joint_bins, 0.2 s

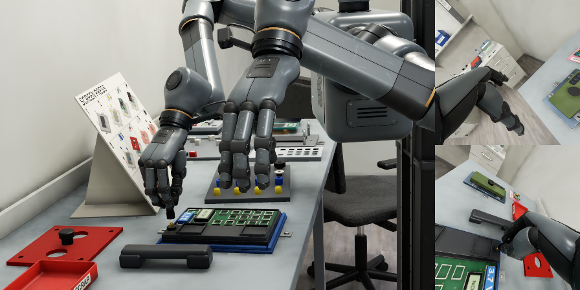R joints 110 26 -107 110 56 -31 75, 435 209 86, -1 2 -100, 53 85 1, 4, tips 17 36 123, 24 57 125, 6 56 125, -13 42 56. L joints -42 61 64 134 53 -105 61, 283 598 248, -1 2 -100, -39 -92 -1, 96, tips 17 13 122, 29 -106 123, 6 -107 125, -18 -107 121. Torso joints 639. Base. Camera 297 1381 460, 4 -97 -23, -100 -2 -6

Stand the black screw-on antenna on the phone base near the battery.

126 127 128 127 126 128 129 0 128 128 128 128 128 128 128 128 128 128 128 128 128 128 128 128 128 128 128 255 128 128 128 128 128 128 128 128 128 128 128 128 128 128 128 128
